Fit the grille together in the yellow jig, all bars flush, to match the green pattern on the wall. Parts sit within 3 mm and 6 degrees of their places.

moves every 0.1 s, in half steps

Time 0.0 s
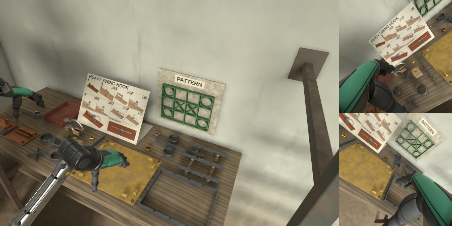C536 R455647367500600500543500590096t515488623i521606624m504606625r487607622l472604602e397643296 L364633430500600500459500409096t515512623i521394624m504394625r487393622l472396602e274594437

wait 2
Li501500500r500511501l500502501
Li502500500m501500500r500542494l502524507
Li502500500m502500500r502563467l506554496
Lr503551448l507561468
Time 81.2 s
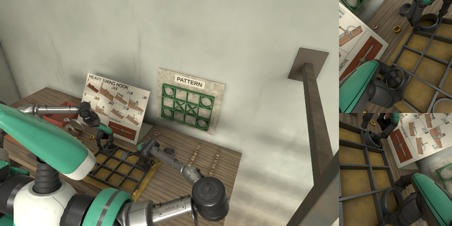C536 R478701435508599508464495593055t514510624i524580625m506582625r490543555l478542551e535636343 L424697453487595471422472445018t515470625i524437625m506437625r490460566l479461560e332638426

L499506497
hold
L500500500
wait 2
Rt502519498i499491499m500491498 Lt500496500i500504500m500504500
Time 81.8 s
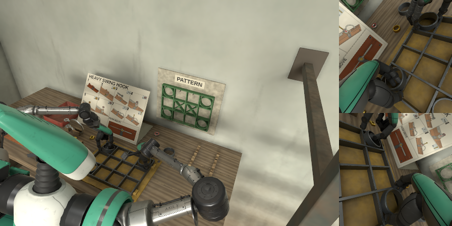C536 R478701435508599508464495593055t514510624i524580625m506582625r490543556l478542551e535636343 L424698452487595471422472445018t515470625i524437625m506437625r490460566l479461560e332638426

R500502500t500505500i500498500m500498500 Lt500495500i500505500m500505500
R500500500t500499500i500501500m500501500 Lt500495500i500505500m500506500
R500496500t500499500i500502500m500501500 Lt500495500i500505500m500506500
R505472503498498499500t500498500i500502500m500502500 Lt500495500i500505500m500506500
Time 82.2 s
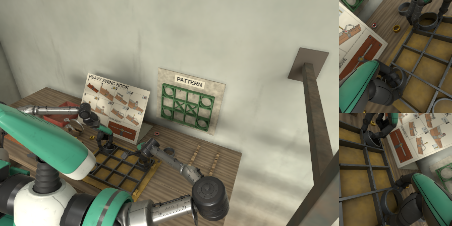C536 R478701435508599508464496593059t514509624i524582625m506584625r490543555l478542551e535636343 L424698453487595470422472445007t515464625i524442626m506443626r490460566l479461560e332638426

R515448511498492499500t500497500i500502500m500502500 Lt500495500i500506500m500506500
R540446532497480501500t500494500i500506500m500506500r500499502l500499501 Lt500499499i500502499m500501499
R568462554494466504500t501490500i500511500m500511500r500498506l501497503e503516517 Lt501489496i498505498m500505497r500500499l500500499
R587484569490454507500t501492500m500508500r500499504l500499504 Lt502478491i497509496m499509495r500500497l500500497
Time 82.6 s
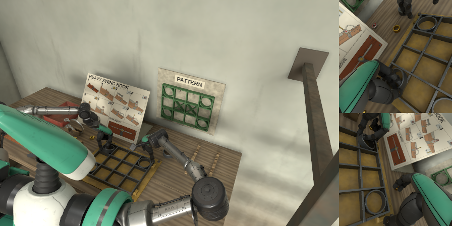C536 R485691441507600506453498588072t514503624i524589625m506590626r490541558l478541552e535636343 L424698452487595471422472445002t515463625i524445625m507446625r490460566l479461559e332638426

R591500574490450507500t501496500r500499503l500499503 Lt503472487i497512494m499512493
R586512571493452506500r500499505l500499505 Lt503474488r500500497l501500497
R578518565493458506500t500501500 Li498513494m499513493r500500497l501499498
R558528550496470503500r500500504l501500504 Li497513495l501499498
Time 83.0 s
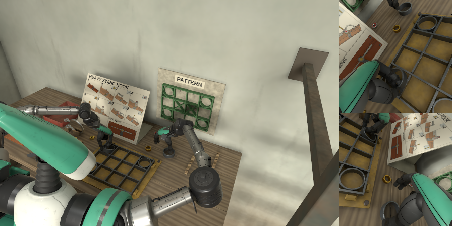C536 R503693455501600500427501569080t515499624i524594625m506594625r490540564l478539558e533640357 L424698453486595471422472445000t516460624i524446625m509447625r490460562l479460556e332638426

R538536531499482502500l501500502 Lr500500497l500500498
R520526514
Lr500499497l500500498
hold
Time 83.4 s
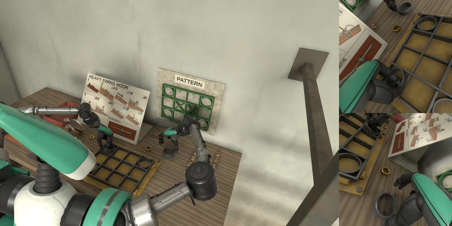C536 R508699459500600499422500563080t515499624i524594625m506594625r490540566l479539560e532643363 L424698453486595471422472445000t516460624i523446625m509447625r490460559l479460554e332638426

hold
R500500500 Li498512495m496513493r499499498l500499498
Ll501502502
Ll501502502
hold
Ll501501501
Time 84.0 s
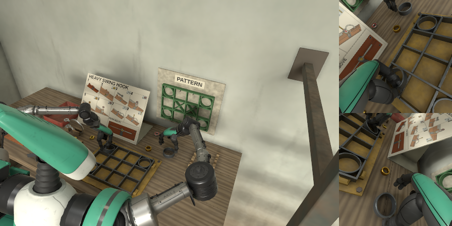C536 R508699459501600500422501563080t515499624i524594625m506594625r490540566l479539560e532643363 L424698453487595471422472445000t516460624i524446625m509447625r490458557l479462554e332638426

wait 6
L499484497504500495500
L501470494511498492500
L503464484519498487500e474480479
L506470474525498485500
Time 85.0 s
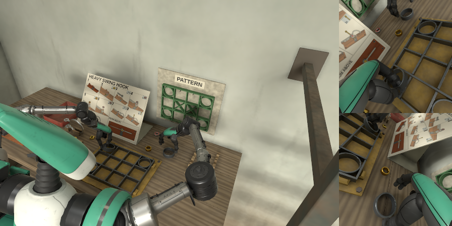C536 R508699459501600500422501563080t515499624i524594625m506594625r490540566l479539560e532643363 L425695452490596475421477443000t516460624i524446625m509446625r490458557l479462554e329636424

L507480466528498482500
L506490463529498480500
L506500463527498480500
L509506462526498481500
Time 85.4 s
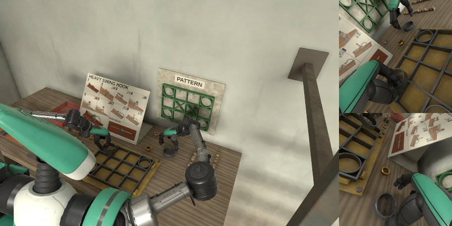C536 R508699459501600500422501563080t515499624i524594625m506594625r490540566l479539560e532643363 L427692445504600497421501439000t516460624i524446625m509446625r490458557l479462554e322635419

L509514467523498484500
L508520473519498487500
L503516484511498492500
L501506494504500495500e499498497
